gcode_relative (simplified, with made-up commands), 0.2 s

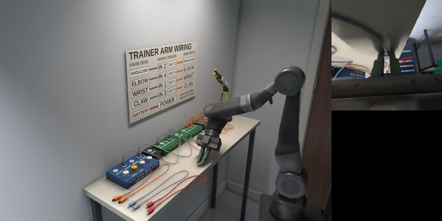R 449 41 837, 19 68 -71, -96 27 0, 11. Base. Camera 247 1079 1463, 32 -89 -34, -94 -33 -1

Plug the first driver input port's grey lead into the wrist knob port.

G91 G1 X2.5 Y0.6 Z13.7 A-1.2 B-0.9 C1.0 S0.0
